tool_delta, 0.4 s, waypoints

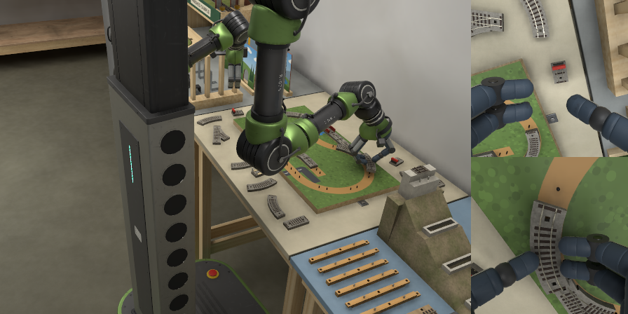R 428 776 1161, 2 100 0, -100 2 -6, 17, tips 0 -18 129, 12 16 131, -12 16 131. L 21 688 1475, 0 100 0, -5 0 100, 28, tips 0 23 130, 12 -22 131, -12 -22 131. Base. Camera 1663, 2 55 83, 100 -4 0

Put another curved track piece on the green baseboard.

R500502509500500500485t500507497i500494498m500494498 L500500500500500500501t500500500i500500500m500500500 B500500500
